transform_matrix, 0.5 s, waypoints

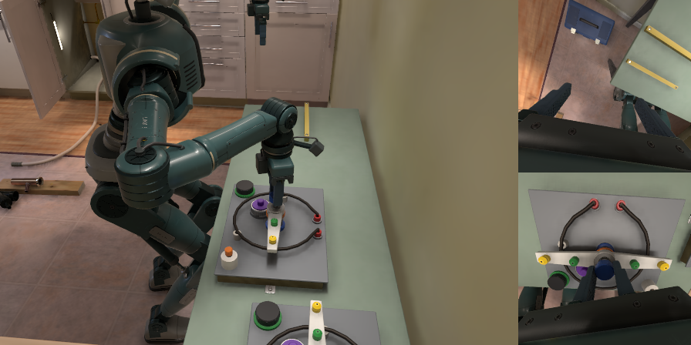R 304 -375 135, 0 0 -100, 4 -100 0, 29. L 387 402 250, 0 0 -100, 0 -100 0, 110. Base. Camera 155 -1099 741, 12 80 -59, 99 -15 0
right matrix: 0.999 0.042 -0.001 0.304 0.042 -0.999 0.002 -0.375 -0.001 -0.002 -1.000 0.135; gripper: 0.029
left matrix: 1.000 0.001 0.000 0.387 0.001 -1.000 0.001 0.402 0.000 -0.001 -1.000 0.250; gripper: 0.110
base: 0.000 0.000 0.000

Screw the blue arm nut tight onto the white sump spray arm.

right matrix: 0.999 0.043 0.001 0.304 0.043 -0.999 0.002 -0.375 0.001 -0.002 -1.000 0.121; gripper: 0.024
left matrix: 1.000 0.001 0.000 0.387 0.001 -1.000 0.000 0.402 0.000 0.000 -1.000 0.250
